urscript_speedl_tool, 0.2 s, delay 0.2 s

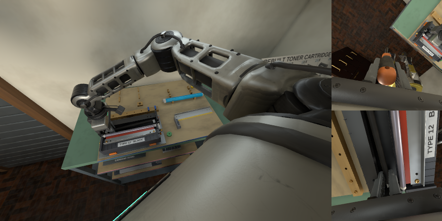R -245 448 250, 3 100 1, 29 0 -96, 11. L -378 130 7, 0 100 0, 79 0 61, 33. Base. Head -38 51. Camera 500, 0 78 63, 100 0 0

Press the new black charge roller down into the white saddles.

speedl(in_tool([-0.002, 0.005, -0.004, 0.00, 0.00, 0.00]), a=5) # right
rq_move(255) # right
speedl(in_tool([0.000, 0.000, 0.000, 0.00, 0.00, 0.00]), a=5) # left
rq_move(254) # left
set_base([0.000, 0.000, 0.00])
set_head([0.00, 0.00])
